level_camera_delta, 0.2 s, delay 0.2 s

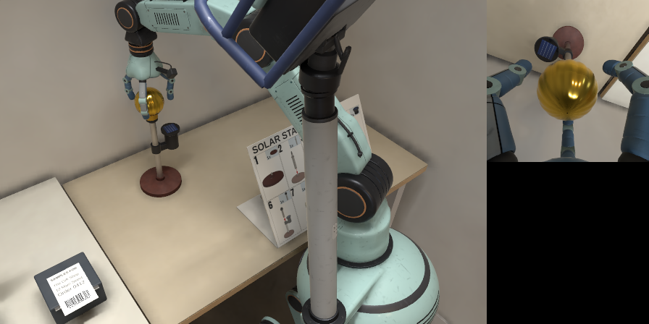R -244 711 1036, 0 100 0, -87 0 -50, 103, tips 0 -60 147, 51 29 146, -51 30 147. Base. Camera 1020, 1 67 74, 100 -2 0

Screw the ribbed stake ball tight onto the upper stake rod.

R500482500500500500501t500500500i502501500m499500500
